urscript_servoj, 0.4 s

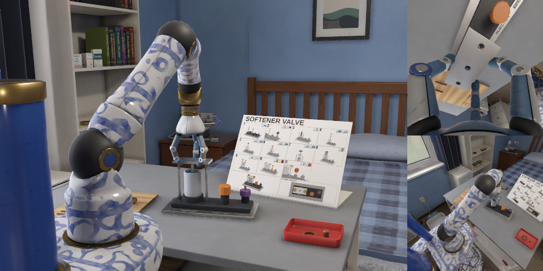R joints 22 42 40 86 -29 63 -165, 579 42 169, 0 0 -100, -99 -17 0, 62, tips 0 -48 147, 30 18 146, -29 18 146. Torso joints 564. Base. Camera -643 -573 510, 89 42 -19, 42 -91 -2
servoj([0.3797, 0.7264, 0.7040, 1.4993, -0.5016, 1.1013, -2.8847])
rq_move(143)
set_thumb([0.000, -0.048, 0.147])
set_index([0.030, 0.018, 0.146])
set_middle([-0.029, 0.018, 0.146])
set_torso([0.564])
set_base([0.000, 0.000, 0.0000])

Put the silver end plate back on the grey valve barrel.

servoj([0.3801, 0.7232, 0.7033, 1.5126, -0.5031, 1.0912, -2.8793])
rq_move(170)
set_thumb([0.000, -0.029, 0.144])
set_index([0.028, 0.006, 0.144])
set_middle([-0.027, 0.005, 0.143])
